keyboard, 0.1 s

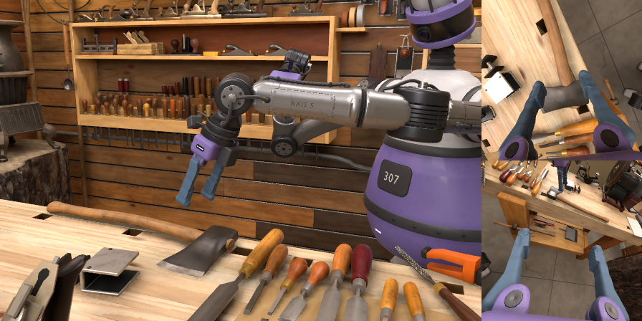R 86 147 1245, -40 51 -76, -91 -11 40, 100. L -84 272 835, -36 93 12, 56 11 82, 58. Camera 373, 0 24 97, 100 0 0

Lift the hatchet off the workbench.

L> a2 w1 i1 q1
